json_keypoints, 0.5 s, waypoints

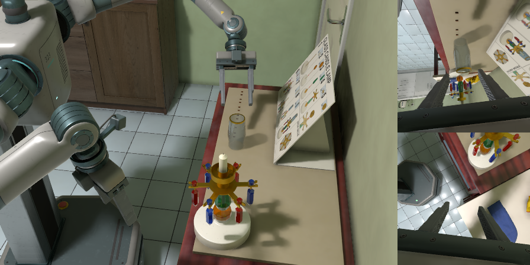R 387 -508 245, 14 15 -98, 71 -71 -1, 75. L 669 19 154, 0 -82 -57, 100 0 0, 75. Camera 592 -1168 988, -3 78 -63, 100 2 -2
{"right": {"points": [369.9, -525.8, 362.7, 353.1, -474.3, 245.5, 420.5, -541.6, 245.0]}, "left": {"points": [668.8, 117.0, 222.5, 716.5, 18.8, 153.6, 621.1, 18.5, 154.0]}}

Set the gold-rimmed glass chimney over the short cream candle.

{"right": {"points": [370.1, -526.0, 362.5, 353.3, -474.4, 245.4, 420.7, -541.7, 244.8]}, "left": {"points": [669.3, 66.1, 125.6, 717.0, -32.2, 56.8, 621.6, -32.4, 57.1]}}
